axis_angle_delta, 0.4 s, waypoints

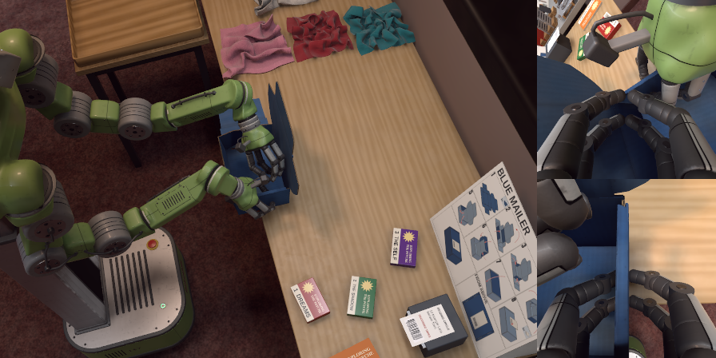R 590 -115 786, 50 0 -87, -1 -100 0, 4, tips 18 -11 143, 18 9 142, -18 8 142, -18 -12 142. L 627 -77 875, 17 -71 -68, -74 37 -57, 2, tips 18 9 146, 18 -9 146, -18 -9 147, -18 6 147. Base. Camera 529 -974 2398, 5 50 -86, 97 -24 -9

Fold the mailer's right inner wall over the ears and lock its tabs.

right position: 0.0 0.1 0.1; rotation: -0.76 -0.65 -0.06 0.2; gripper: 0.9; thumb: 0.0 -0.3 0.2; index: 0.0 0.4 0.3; middle: 0.0 0.5 0.3; ring: 0.0 -0.5 0.3
left position: -1.4 10.0 1.5; rotation: -0.04 0.70 -0.71 0.3; gripper: 0.0; thumb: 0.0 -0.1 0.1; index: 0.0 0.3 0.1; middle: 0.0 0.3 0.0; ring: 0.0 0.1 0.0
base: 0.0 0.0 0.0
